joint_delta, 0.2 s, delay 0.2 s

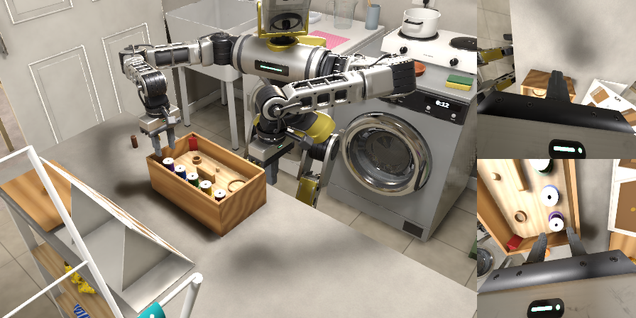R joints 92 44 -82 103 93 -98 -19, 440 -178 147, 0 0 -100, 98 -21 0, 39. L joints 121 39 -114 92 114 -86 -55, 473 197 202, 0 0 -100, 98 -20 0, 0. Torso joints 390. Base. Camera 1171 576 852, -67 -45 -59, -53 85 -5

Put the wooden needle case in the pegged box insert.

R504655514580518485427500 B500500500
